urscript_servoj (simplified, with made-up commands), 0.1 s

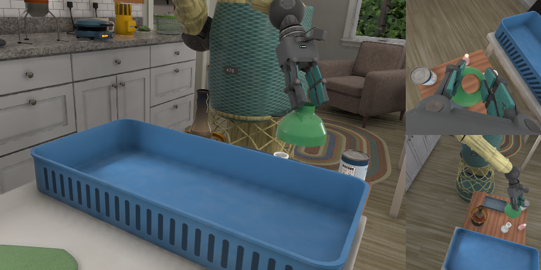R joints 131 -7 64 99 -88 -34 -115, 629 403 251, 41 47 -78, 75 -67 0, 43. Torso joints 399. Camera 1442 585 441, -82 -46 -35, -50 86 5
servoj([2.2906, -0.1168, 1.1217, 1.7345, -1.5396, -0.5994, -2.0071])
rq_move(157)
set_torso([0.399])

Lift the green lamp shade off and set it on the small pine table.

servoj([2.2433, -0.1893, 1.1039, 1.7011, -1.6046, -0.5607, -1.9744])
rq_move(176)
